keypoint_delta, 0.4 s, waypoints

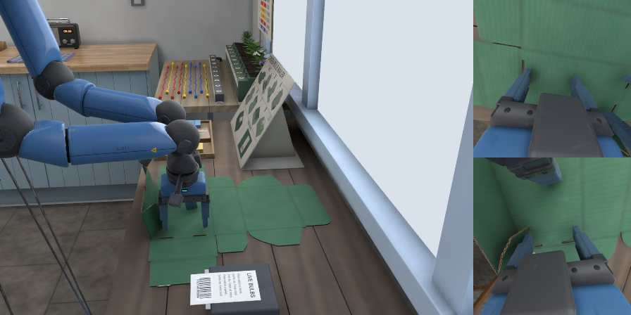R -123 557 889, -4 98 17, 99 1 12, 80. L -122 570 1031, 18 98 2, 9 0 -100, 80. Base. Camera 1447, 0 41 91, 100 1 0

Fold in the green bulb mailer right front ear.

R482504512500499500500500499 L500510502500500494499500503 B500500500
